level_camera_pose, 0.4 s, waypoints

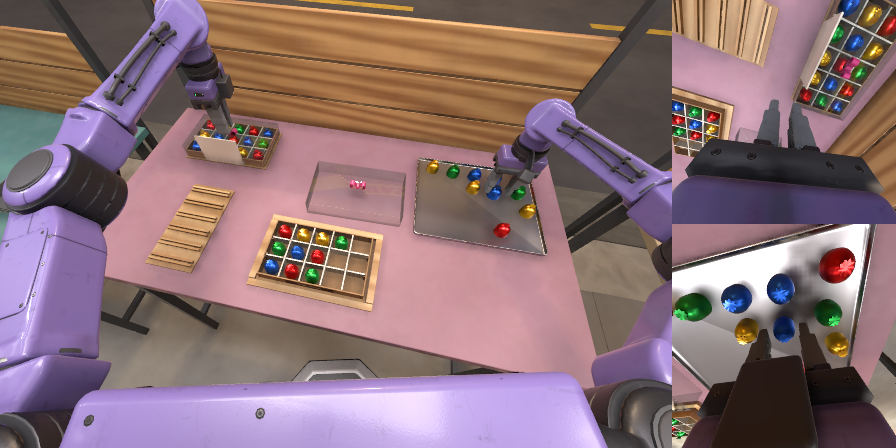R 432 571 470, 0 100 -1, 98 0 -22, 42. L -264 429 544, 0 100 0, 4 0 100, 17. Base. Head -2 58. Camera 1461, 0 85 53, 100 0 0
R608643368500600499598500478042 L434607386500600500504500600017 B500500500 E500500

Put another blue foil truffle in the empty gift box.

R608645368500600500598500478042
